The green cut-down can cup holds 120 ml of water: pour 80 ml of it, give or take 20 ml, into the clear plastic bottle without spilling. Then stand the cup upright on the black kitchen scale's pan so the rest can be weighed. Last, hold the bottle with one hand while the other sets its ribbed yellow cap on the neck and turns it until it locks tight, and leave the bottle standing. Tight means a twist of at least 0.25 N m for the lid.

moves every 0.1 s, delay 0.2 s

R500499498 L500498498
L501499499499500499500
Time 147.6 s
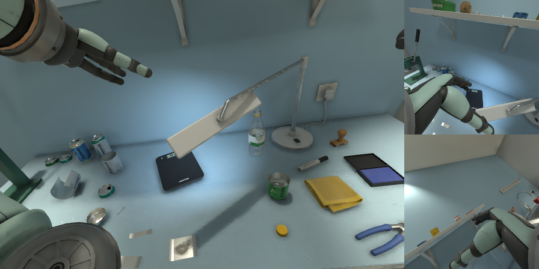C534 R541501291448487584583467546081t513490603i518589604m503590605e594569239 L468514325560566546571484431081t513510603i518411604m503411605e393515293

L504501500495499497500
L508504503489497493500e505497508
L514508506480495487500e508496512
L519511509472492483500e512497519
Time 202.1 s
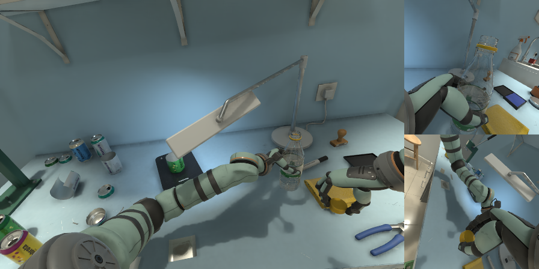C534 R558587313500600500421500561025t513518604i518554606m504555605e602551232 L557609359585550483480500402054t513494605i517426607m503429606e446605323

R510474497500486500500 L513498455499514500500
R508477500500486500500t500511498i500494498m500495498 L513498455499514500500e507498503
R506478503500486499500t500509499i500495499 L512499455500513499500e508497503
R504480505499486499500t500510498 L511501459500512499500e509499501
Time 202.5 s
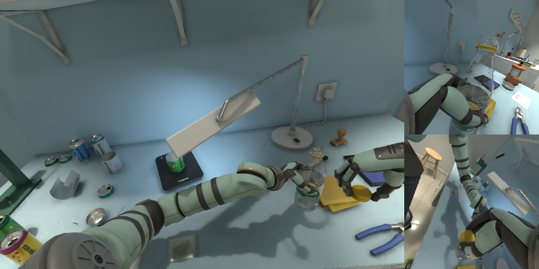C534 R563576311499600501410499543025t513518604i518554606m504555605e600546235 L563609339580550466461500408054t513494605i517426607m503429606e448605323

R503482506500486500500t501511498i499494499 L509503463500511500500
R503489507500486500500t501513497i499493498e478499523 L507508471500509500500
R503496506500487499500e478505522 L505511480500506500500
R502508504500490499500m500495498e483510517 L502509488500503500500
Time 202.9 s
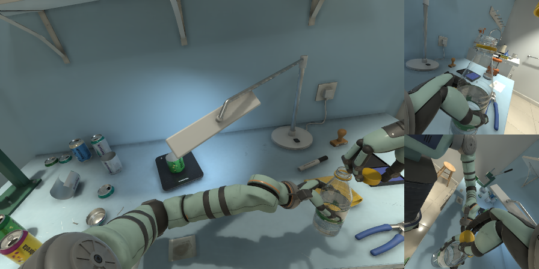C534 R565568314499600500402499522025t513517605i518554606m504555605e593542243 L567611321573550453446500416054t513494605i517426607m503429606e451606322

R501517503500492500500t500511498i500494498e486515512 L500506493500502500500
R500515501500495500500t500509499i500495499m500496499e490514509 L500502496
R499510500500498499500e493509506
R499504499500499499500
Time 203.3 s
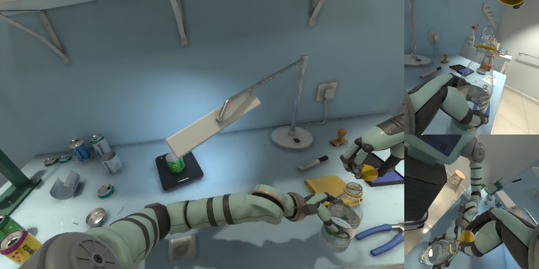C534 R566573317499600500400499507025t513517605i518554606m503555605e587548248 L569615317571550450442500418054t513494605i517426607m503429606e451607321

hold
hold
hold
R501504499
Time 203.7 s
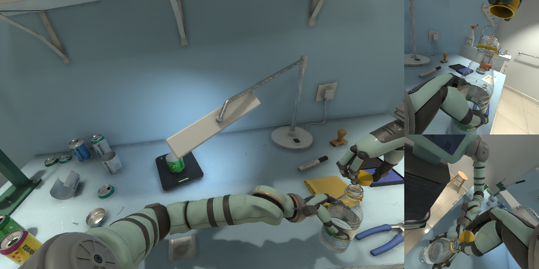C534 R566575317500600500400500506025t513517605i518554606m503555605e586549249 L569615317571550450442500418054t513494605i517426607m503429606e451607321

R502509500
R501512499
R500512498
R500509498
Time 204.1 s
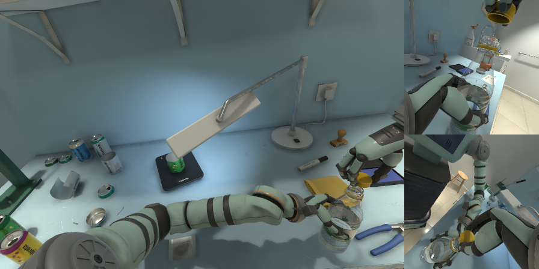C534 R566578318500600499400500506025t513517605i518554606m503555605e586551249 L569615317571550450442500418054t513494605i517426607m503429606e451607321

R500507498
R499506498
R499505498
R500503498
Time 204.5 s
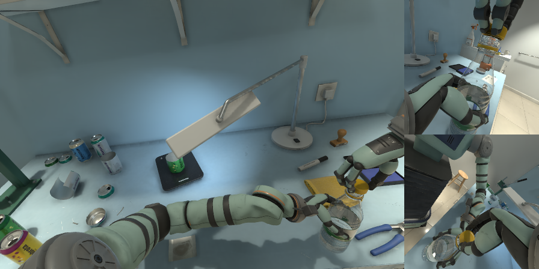C534 R566583317500600500400500506025t513517605i518554606m503555605e587554248 L569615317571550450442500418054t513494605i517426607m503429606e451607321

R500501499501502500500
R499500499501510500500
R500500499500519500500t501511497m500495498
R501500499500530500500t501512497i499494498
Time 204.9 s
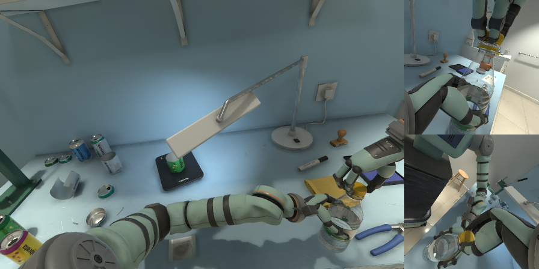C534 R566584318500600500400500509025t513517605i518553606m503555605e588555247 L569615317571550450442500418054t512494605i517426607m503429606e451607321

R501500500500538500500t501513497
R500500500500541500500m501494498
R500500500501542500500i500494498
R501499500501542500500
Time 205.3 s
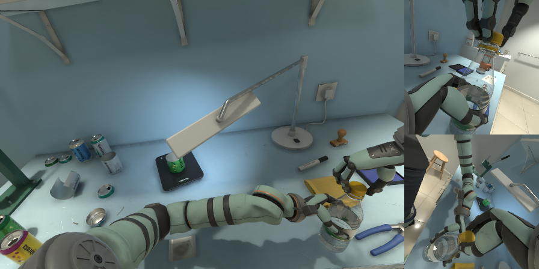C534 R566584318501600499415501553024t512518604i517553606m503555605e598559237 L569615317571550450442500418054t512493605i517426607m503429606e451607321

R501499500501542501500
R501499501501542501500
R500499500500541500500
R500499500500541500500
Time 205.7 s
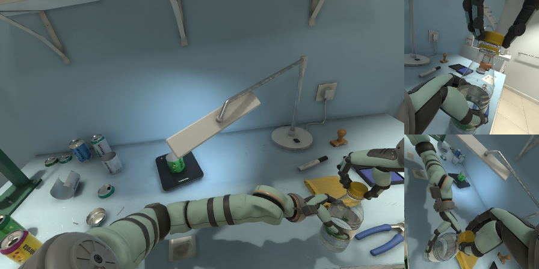C534 R567584319500600500463500593024t512518604i518553605m504555605e603554231 L569615317571550450442500419054t512493605i517425607m503429606e451607321

R501499500500542500500
R501499500500542500500
R501499500501542500500t502509498i499496499m500495498
R501499499501542500500t502510498
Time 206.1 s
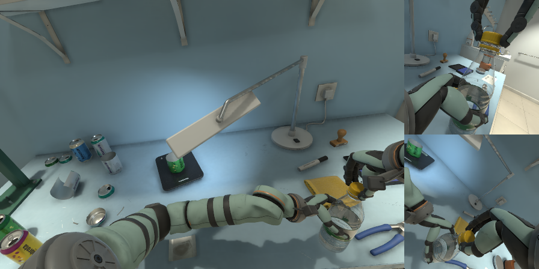C534 R567585319500600499525501597024t512518604i518553605m504555605e601545235 L569615317571550450442500419054t512493605i517425607m503429606e451607321

R501499498500542500500t502511498
R501499498500541500500t501510499
R501499499500541500500t501511498
R501499498500542500500t501510499m500496499
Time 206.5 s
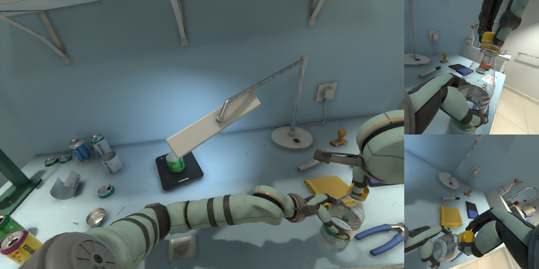C534 R568585319500600500577500564024t513517604i518553605m504555605e591535243 L569615317571550450442500418054t512493605i517426607m504429606e451607321

R501499498501540500500
R500499498501532499500 Lt501492500
R500499497500522499500
R500498498500511500500
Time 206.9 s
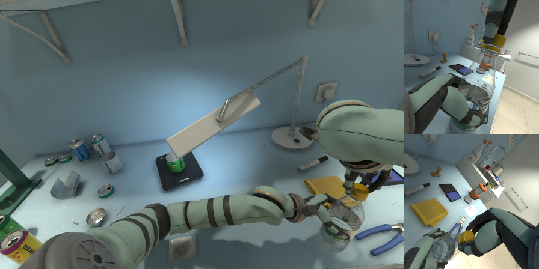C534 R569585319500600500600500509024t513517605i518553605m503555605e577527251 L569615317571550450442500418054t512494605i517426607m504429606e451607321

R500499498
hold
R500499498500500500500
Rt501510498m500495498
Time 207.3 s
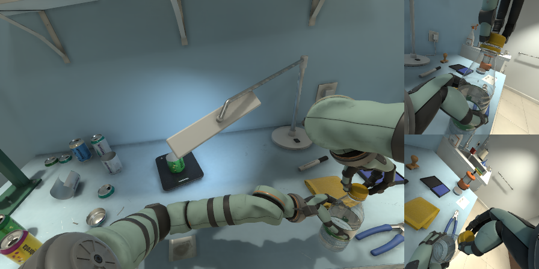C534 R569585319500600500600500494024t513518605i518554606m503556605e575526252 L569615317571550450442500418054t512494605i517426607m504429606e451607321

Rt501507499i500497499m500496499 Lt502490500i500501500
Rt500502500i500499500m500499500 Lt502489500i500502500m500510499
Rt500499500i500501500m500501500 Lm500510498
Rt500499500i500501500m500501500 Lt502488499m500511498
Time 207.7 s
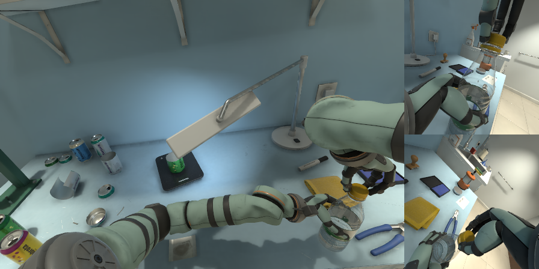C534 R569585319500600500600500494025t513518605i518554606m503556605e574526253 L569615317571550450442500418054t512494605i517426607m504429606e451607321

Rt500498500i500502500m500502500
Rt500498500i500502500m500503500
Rt500495500i500507500m500506500
Rt500492500i499515499m500510500
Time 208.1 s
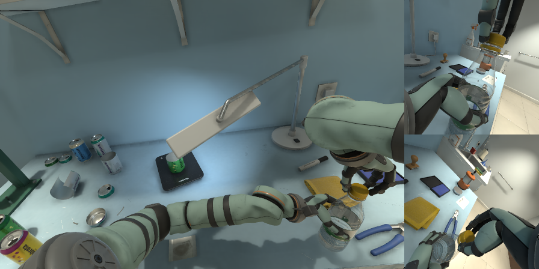C534 R569585319500600500600500494029t513515605i518556606m503558605e574526253 L569615317571550450442500418052t513493604i517427607m504429606e451607321

Rt500495500i499514499
Rt500498500i500506500 L500498499500500501500
hold
Ri500498500
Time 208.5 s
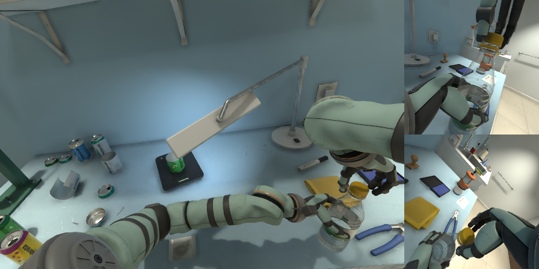C534 R568585319500600500600500494047t513509605i517570605m503567605e574526252 L569615317571550450442500418052t514492604i517427607m503429606e451607321

Lt499490500i500502500
hold
R500498498500498500500t500501499
R499498498500488500500e513507494 L500499498
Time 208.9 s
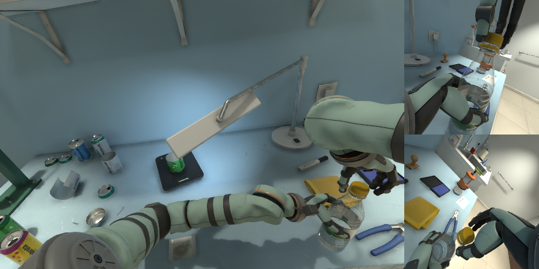C534 R568585319500600500600500494047t513509605i518569605m503568605e574526253 L569615317570550450442500418052t514492604i517427607m503429606e451607321

R498498498500475500500
R498498499500463500500
R499498499500455501500
R499499498501452501500
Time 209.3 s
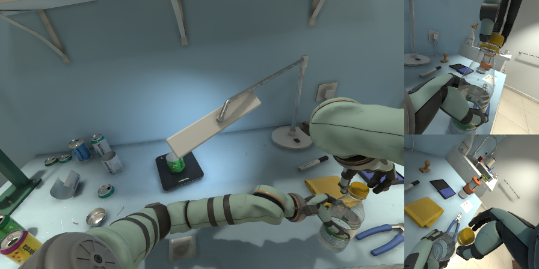C534 R568585318500600499598500521045t513510604i517568605m503568605e584530248 L569615317571550450442500418052t514493605i517428607m503429606e452607321

R499499498501451500500
R499499499500450500500
R499499499500450501500
R499499498500451501500
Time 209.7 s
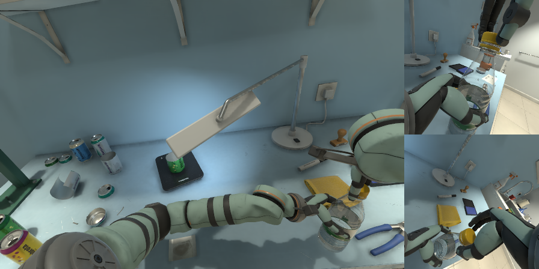C534 R567584319500600500559500581045t513510604i517568605m503568605e598542237 L569615317570550450442500418052t514493605i517428607m503429606e451607321

R499499498500451501500 Lt498489499i501500500
R499499498500451501500
R499499498500451501500
R499499498500450501500
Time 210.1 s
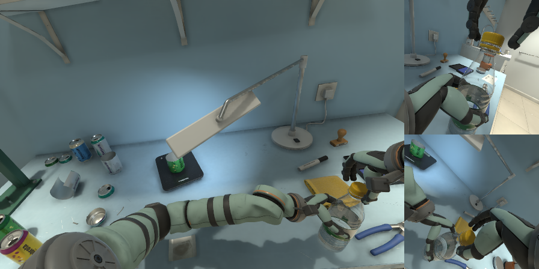C534 R567584318501600499488501599045t513510604i517568605m503568605e603553231 L569615317570550450442500418052t513492604i518427607m503429606e451607321

R499499498500450500500
R499499498501450500500
R499498498501452500500
R499498498500459500500
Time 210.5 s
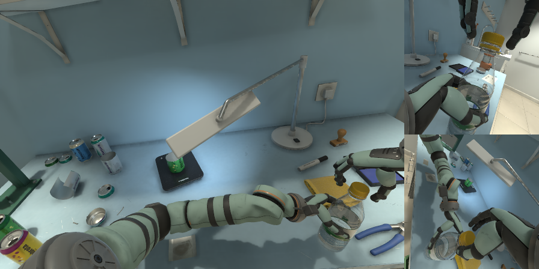C534 R567585318500600499424501565046t513510604i517568605m503568605e598558237 L569615317570550450442500418052t513492604i518427607m503429606e451607321

R499498498500468500500
R499498498500482500500
hold
R500499498
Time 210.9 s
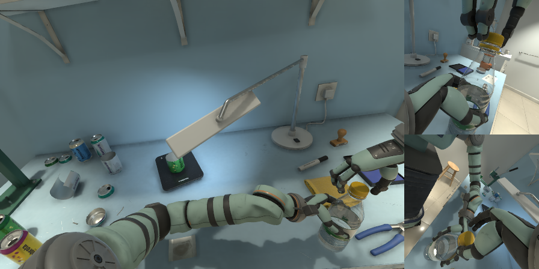C534 R567584318499600500401499514046t513510604i517568605m503568605e589555246 L568615317570550450442500418052t513492604i518427607m503429606e451607321

hold
hold
hold
R502498498t500505500i500495500m500495500
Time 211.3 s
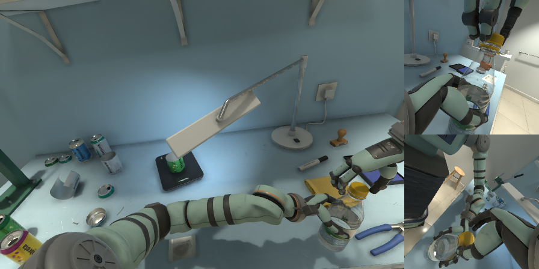C534 R567585318500600500401500513046t513510604i517568605m503568605e589555247 L569615317570550450442500418052t513492604i518427607m503429606e451607321

R503498498
Rt500505500i500495500m500495500
R501499498t500504500i500495500m500495500
Rt500503500i500495500m500495500
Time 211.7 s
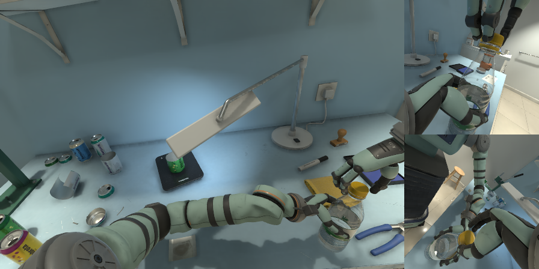C534 R568584318500600500401500513038t513514604i517564605m503564605e589554246 L569615317570550450442500418052t513492604i518427607m503429606e451607321

Rt500503500i500495500m500495500
Rt500503500i500495500m500495500 Lt500490500i499501500m501511498
Rt500504500i500495500m500495500
Rt500499500i500495500m501500500
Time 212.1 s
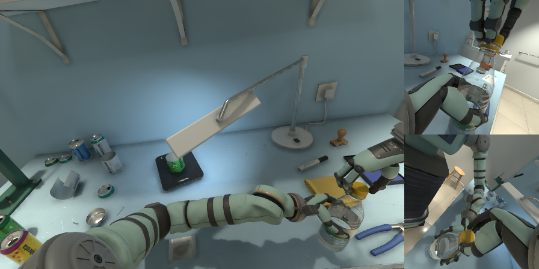C534 R568585318500600500401500513029t513517604i517558605m503558605e589555246 L569615317570550450442500418052t513492604i518427607m503429606e451607321

Rt500505499i500497499m501498499
Rt501518496i500490497m500494498
R500500498500501500500t502530490i500484494m500490496
R499500499500508500500t502524493i499486495m500491497
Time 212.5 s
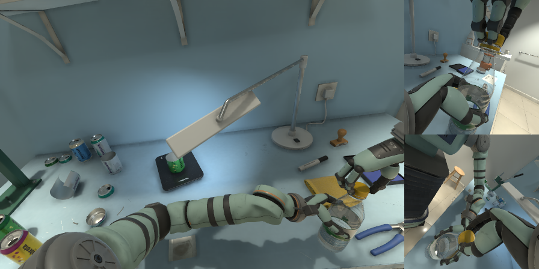C534 R568585317500600500401500513026t513517604i517555605m504557605e589555246 L569615317570550450442500418052t514493605i517427607m504429606e451607321

R499500499501516500500m501490496
R500500499501525500500t502525492i499485495m501488496
R501500499500531500500t503528490i499483494
R501500499500534500500t503531488i499481493m500487495
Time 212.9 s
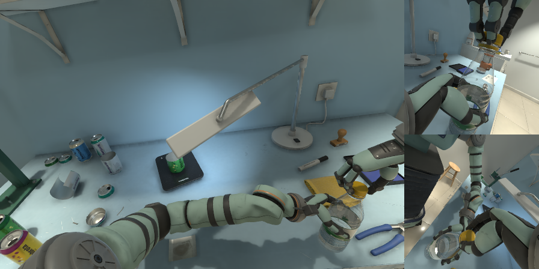C534 R568585318500600500404500530023t513520604i517554605m503557605e594557241 L569615317570550450442500418052t514492605i517427607m504429606e451607321

R500500500500535500500
R500500500500535500500
R500500500500534500500
R500500500501527500500 Lt498490499
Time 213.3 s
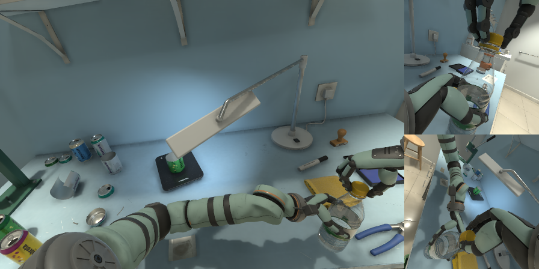C534 R567585318500600500431501572022t513520604i517554605m502556605e601557233 L569615317570550450442500418052t514492605i517427607m504429606e451607321

R500500499501518500500
R500500499500510500500
hold
hold
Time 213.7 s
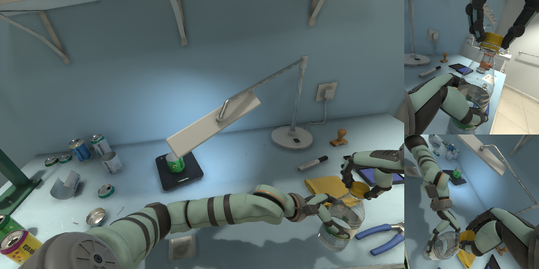C534 R568585318500600500460500592022t513521604i517554605m502556605e604554230 L569615317570550450442500419052t513492604i517427607m504429606e451607321

R501500499500519500500e501498499
R501500500500535500500
R501499500501526500500
R501500500501510500500
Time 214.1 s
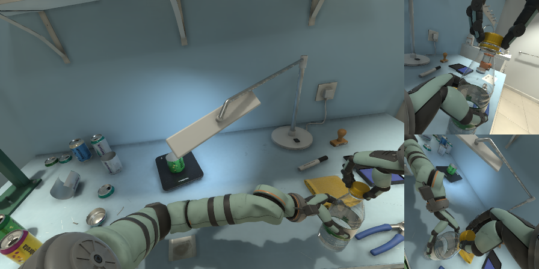C534 R568585318500600500480500598022t513520604i517554605m502557605e604552230 L569615317570550450442500419052t513492604i517427607m504429606e451607321

R500500499
hold
R500500499500503500500
R501500499499513500500
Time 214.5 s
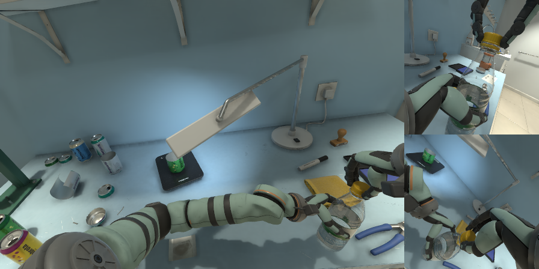C534 R568585319500600501495499600022t511520604i518553605m502557606e604551230 L569615317570550449442499419052t512491604i517426606m504429606e451607321

R501500499499522499500t507530488
R500500500500517499500
Rt508530488i499484493m502485494
hold
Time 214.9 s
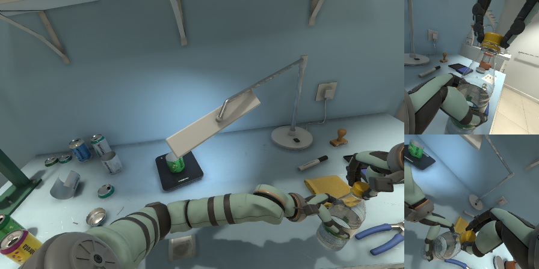C534 R568585319500600500515500599020t511521604i517551604m502557606e602548232 L569615317570550449442499419052t513491604i517426606m504429606e451607321

hold
R501499499500512500500
R501499499500522500500
R500499499500516500500i500487495 Lt500491500i500503501
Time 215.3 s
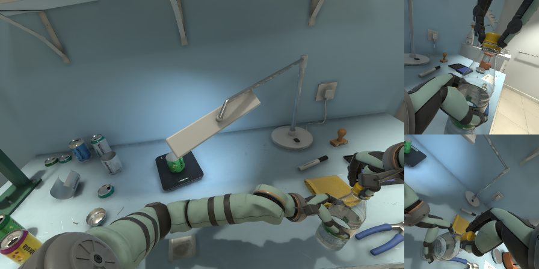C534 R568585319500600500520500598020t512521604i517550604m504557606e602547233 L569615317570550449442499419052t513491604i517426606m504429606e451607321

Rt499517494i500493498m500489497
Rt498504499i500495499m499497500
Rt499506498i500492497m499498500 L500498499t503489500i500501500m499510498
Rt500510495i500490496m500497499
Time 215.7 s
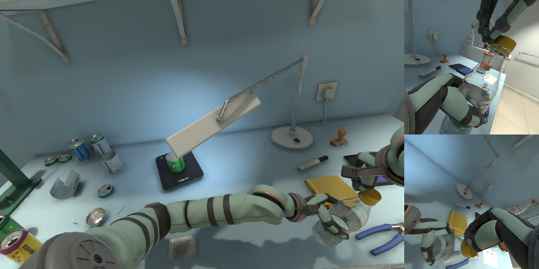C534 R568585319500600500538500593000t516538600i517545603m504546602e601544234 L569615317570550450442500418052t511493604i517428607m505430606e451607321

Rt501514493i500489495m500496498
Rt501516492i499487494m500495498
hold
Rt501512495i497488495m500495499 Lt504488500
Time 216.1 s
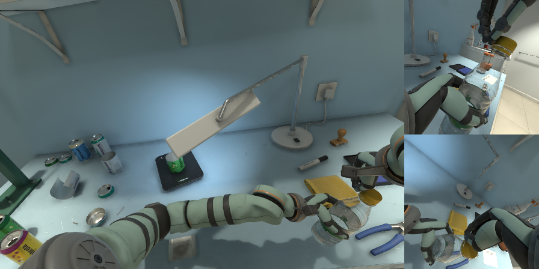C534 R568585319500600500538500593000t515538600i519544603m504544602e601544234 L568615317571550450442500418052t511493604i517428607m504430605e451607321

Rt501502500i497495499m500499501
Rt501493503i499500501m500501502
Rt501490503i501501501m500502502
Rt500487504i501508502m500508502
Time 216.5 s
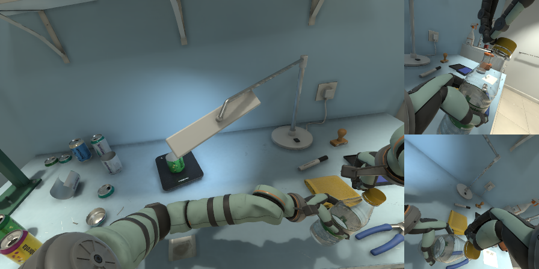C534 R568585319500600500538500593000t512540600i517544604m503543603e601544234 L569615317570550450442500418051t513493605i517427607m503430605e451607321

R498495499t500484503i501513501m500512501
R497491500t500483502i500517501m500518501 Lt500489499
R497486500t500483501i500518500m501518500
R497482500t500486500i499514500m500515500
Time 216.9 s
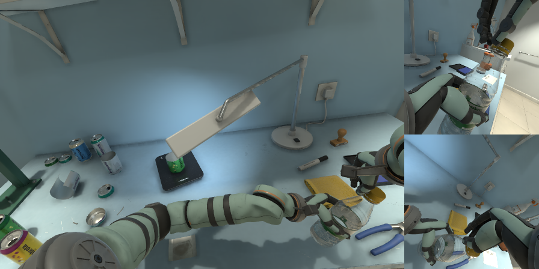C534 R568584319500600500538500593016t512525604i519553606m503553605e600543235 L569615317570550450442500418051t515492605i517427607m503430605e451607321

R498483499500495500500m500508500
R498487499500488500500 L499498499500500499500
R498493500500480500500 L498498500499500498500t499490499
R497496500500474500500 L497499501497500496500
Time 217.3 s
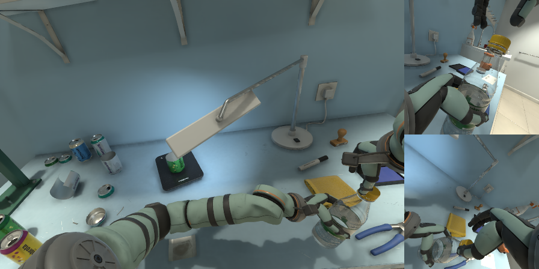C534 R567578319500600500532500595047t512510604i518570606m503569605e600541234 L568615317571550450442500418051t514492605i517427607m503430605e451607321

R496498500500470500500 L494499503495500493500
R495498500500467500500 L492499505494500492500
R495498501501465500500 L491500506494500491500
R495499501501465500500 L492500505494499491500
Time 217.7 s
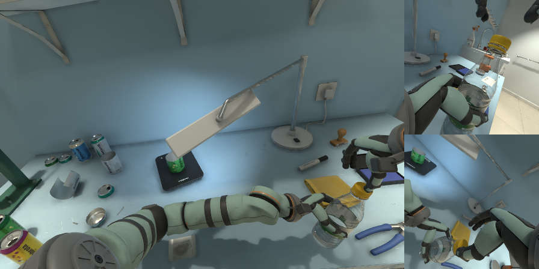C534 R565576320500600499492501600049t512508604i518570606m503570605e602547233 L567615318574541447442500418051t514492604i517427607m503430605e447608320

R496499501500465500500 L493500503495499493500
R495498500500465500500 L495500502496500494500
R495498500500465500500 L497500501
R496499501500466500500 L498500500499500499500
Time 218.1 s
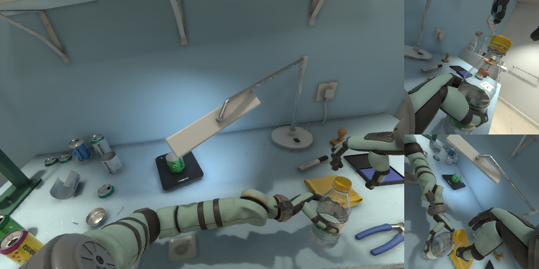C534 R564576321500600500448500586049t512508604i518570606m503570605e600552235 L564615320578529445443500418051t514492604i517427607m503430605e443609318

R496499501501468500500 Lt498490500i501502500
R496498500501472499500 L500500499
R497498500500478499500
R498498500500485500500
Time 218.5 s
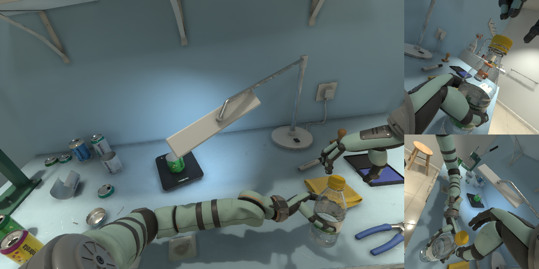C534 R562576322499600500411499545049t512508604i518570606m503570605e590553245 L563615321579525444443500418051t514492604i518427607m504431605e442608319

R499498499500492500500
hold
hold
hold
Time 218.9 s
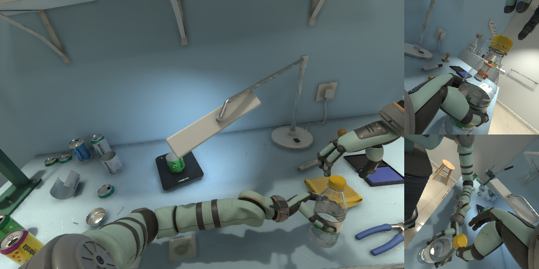C534 R561576322499600500403499526049t512508604i518570606m503570605e587551249 L563615321579525444443500418051t514493605i518428607m504431605e442608319

hold
R499503501
R499509504
R500513503
